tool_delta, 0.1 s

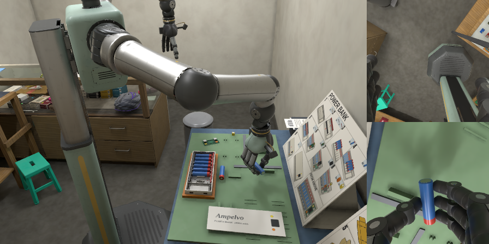R 218 664 807, 1 100 6, -94 3 -35, 14, tips 0 -16 144, 23 15 146, 0 15 146, -23 16 146. L -90 433 1477, 0 100 0, 34 0 -94, 126, tips 0 76 145, 23 -74 147, 0 -74 147, -23 -74 147. Base. Camera 735, -3 50 87, 100 7 0

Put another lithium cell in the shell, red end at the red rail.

R487530496501496538486t500509496i500494498m500494498r500494498 L500500500 B500500500
